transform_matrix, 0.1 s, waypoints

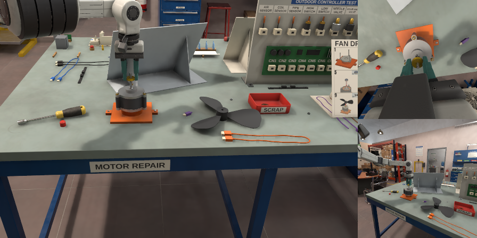R 812 -27 1032, 0 0 -100, 21 -98 0, 29. Base. Camera -211 -298 1479, 86 8 -51, 11 -99 4
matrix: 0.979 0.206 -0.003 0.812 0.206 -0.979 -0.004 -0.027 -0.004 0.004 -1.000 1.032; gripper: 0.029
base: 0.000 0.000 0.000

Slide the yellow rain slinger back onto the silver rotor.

matrix: 0.979 0.206 -0.003 0.812 0.206 -0.979 -0.004 -0.028 -0.003 0.003 -1.000 1.028; gripper: 0.000
